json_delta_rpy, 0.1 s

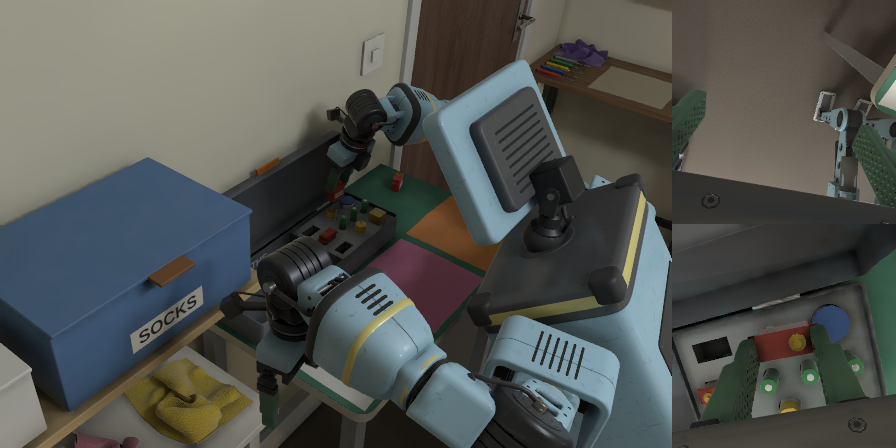R 640 -189 143, 29 -7 -96, -23 -97 0, 39. L 404 450 232, 0 0 -100, 0 -100 0, 110. Base. Camera 112 1002 966, 33 -74 -59, -90 -44 6

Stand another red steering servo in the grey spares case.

{"right": {"position": {"x": 3.6, "y": 20.5, "z": -0.3}, "rotation": {"roll": 0.0, "pitch": 0.3, "yaw": 0.5}, "grip": 0.30}}
